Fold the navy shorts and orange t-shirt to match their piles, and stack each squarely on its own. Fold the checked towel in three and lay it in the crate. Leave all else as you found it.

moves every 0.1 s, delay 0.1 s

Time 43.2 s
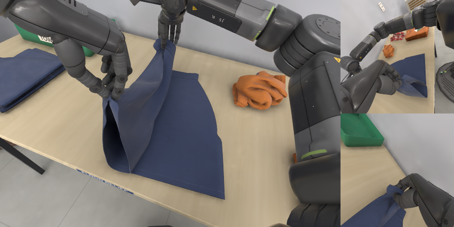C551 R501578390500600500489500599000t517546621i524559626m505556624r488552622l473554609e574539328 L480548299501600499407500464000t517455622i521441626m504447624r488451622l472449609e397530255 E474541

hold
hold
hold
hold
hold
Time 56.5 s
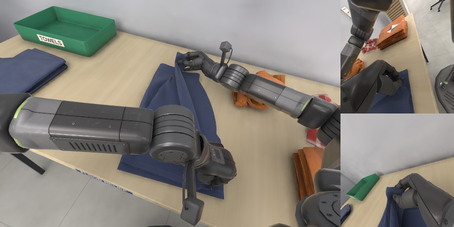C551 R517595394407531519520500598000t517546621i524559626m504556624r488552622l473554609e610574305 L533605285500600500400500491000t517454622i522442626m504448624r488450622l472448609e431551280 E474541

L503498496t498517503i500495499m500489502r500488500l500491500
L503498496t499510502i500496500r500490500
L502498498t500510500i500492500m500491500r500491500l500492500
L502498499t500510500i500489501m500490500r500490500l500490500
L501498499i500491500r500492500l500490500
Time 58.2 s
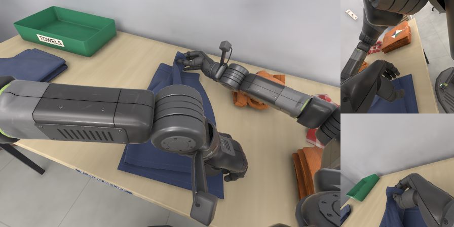C551 R517595395407531519520500598000t517546621i524559626m504556624r488552622l473554609e610574305 L533592284500600500401500488043t515482625i521424625m504424625r488424622l473421609e430543279 E474541

L463472514500492500500t500505500i500496500m500496500r500496500l500496500
L460477515500493500500t500502500i500499500m500499500r500499500l500499500
L458480516500494500500t500504500i500496500m500496500r500496500l500496500
L458484516500494500500t500502500i500498500m500498500r500498500l500498500
L457487517499494500500t500503500i500496500m500496500r500496500l500496500
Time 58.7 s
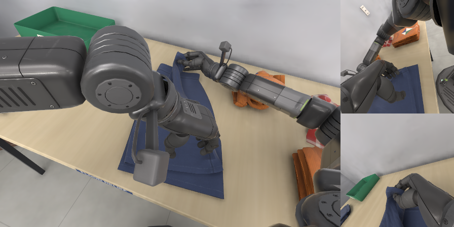C551 R517595395407531519520500598000t517546621i524559626m504556624r488552622l473554609e610574305 L514577292500600500403500476051t515486625i521420625m504420625r488420622l472418609e414533270 E474541

L457489517500494500500i500498500m500498500r500498500l500499500e473503482
L456492518500493501500t500503500i500497500m500497500r500497500l500497500e473501480
L456495518500492501500e476503481
L455498519500492501500t500503500i500498500m500498500r500498500l500498500e477506481
L456499519500492500500i500498500m500498500r500498500l500498500e480506482
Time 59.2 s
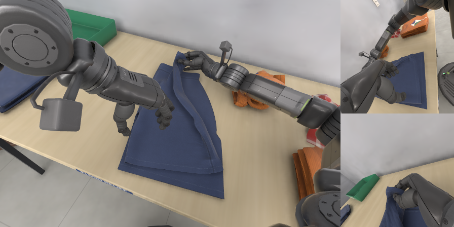C551 R517595395407531519520500598000t517546621i524559626m504556624r488552622l473554609e610574305 L491573301500600500407500464059t515490625i521416625m504416625r488416622l472413609e399534259 E474541

L456499521500491500500t500502500i500498500r500498500
L457500521500491500500t500502500i500497500m500497500r500497500l500498500
L457500521500491501500t500502500r500498500
L457499522500491501500t500502500r500498500l501499500
L458498522500491500500t500502500
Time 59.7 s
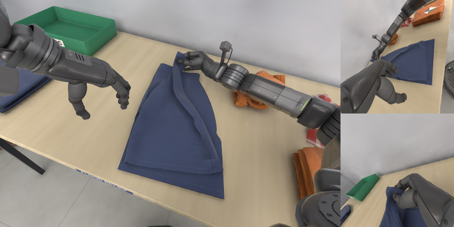C551 R517595395407531519520500598000t517546621i524559626m504556624r488552622l473554609e611574305 L468573312500600500413500450065t515493625i521413625m504413625r488412622l472411609e390538251 E474541

L458499522501492500500t500502500i500499500m500499500r500498500l500498499e493502491
L461499520501492500500r500499500
L467499517500493501500i500499500m500498500r500499500l500498500
L475499513500495501500l500499500
L483499509501497500500
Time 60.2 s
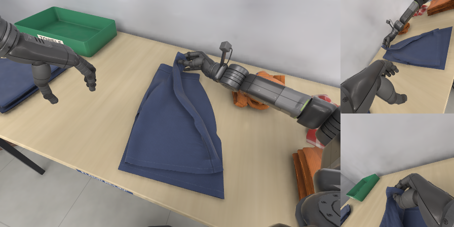C551 R517595395407531519520500598000t517546621i524559626m504556624r488552622l473554609e611574305 L448573324500600500422500438068t515495625i521412625m503411625r488411622l472409608e387540247 E474541

L491499504501498500500
hold
hold
hold
R503500495500500499500
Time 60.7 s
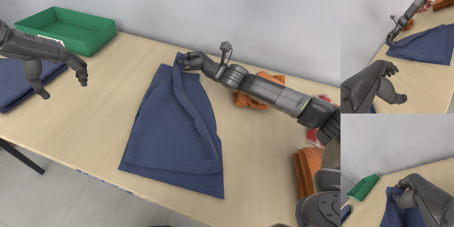C551 R517595395407531519520500598000t517546621i524559626m504556624r488552622l473554609e611574305 L443573326500600500424500435069t515495625i521411625m503410625r488410622l473409609e386541246 E474541

R507501492499500498500t502520490i496482493
R514500490499500495500t501511495i497488495m500499499r500504500l499504500
R519498489499500492500t500499500i498494498m500501500r500505500l500505500
R522495489498500491500t499484503i499505499m500509501r500512500l500509500
R521493491498500490500t499487503i499500499m500503501r500505500l501505500
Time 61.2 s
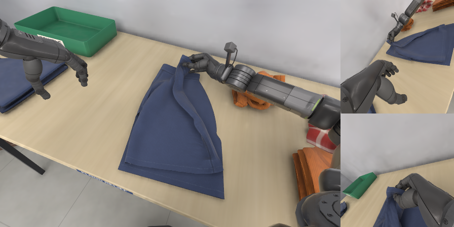C551 R523596392409538519520500598000t516546621i522559626m504557624r488555622l472557609e615569302 L443573326500600500424500435069t515495625i521411625m503410625r488410622l473409609e386541246 E474541

R520489492498500490500t500482503i499507500m500508501r500508500l500507500
R520485492498500489500t500493501i500503500m500502500r500502500
R517482492498499488500t500492500i500508500m500507500r500507500l500508500
R514480491497499487500t500500499i500501500m500501500r500502500l500503500
R510479489497499486500t500495500i500506500m500506500r500507500l500507500
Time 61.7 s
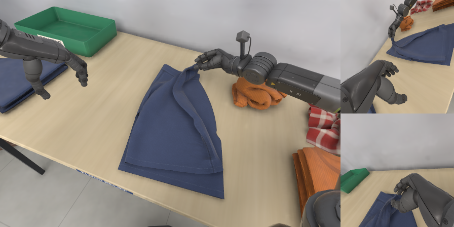C551 R534591388418555518521499598022t515528625i521565625m504565625r488565622l472566609e621558297 L443573327500600500424500435069t515495625i521411625m503410625r488410622l473409609e386541246 E474541

R508477488497499486500t500498500i500502500m500502500r500502500l500503500
R505476487497499485500t500493500i500508500m500508500r500508500l500508500
R505477486497499485500t500498500i500502500m500502500r500502500l500502500
R504479484497498485500t500493500i500507500m500507500r500507500l500507500
R504481482497498484500t500498500i500502500m500502500r500502500l500502500
